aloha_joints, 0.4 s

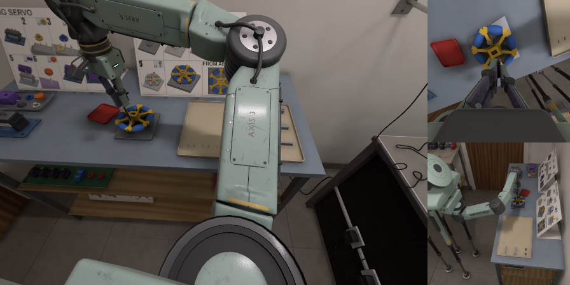R joints 3 113 -83 89 -67 97 -73, 596 374 140, 0 0 -100, -32 -95 0, 4. Torso joints 607. Base. Camera 229 16 490, 60 13 -79, 21 -98 0
[0.049, 1.973, -1.452, 1.553, -1.170, 1.686, -1.269, 0.03, 0.607, 0.000, 0.000, 0.000]

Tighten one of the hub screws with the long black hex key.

[0.062, 1.982, -1.452, 1.573, -1.161, 1.680, -0.285, 0.00, 0.607, 0.000, 0.000, 0.000]
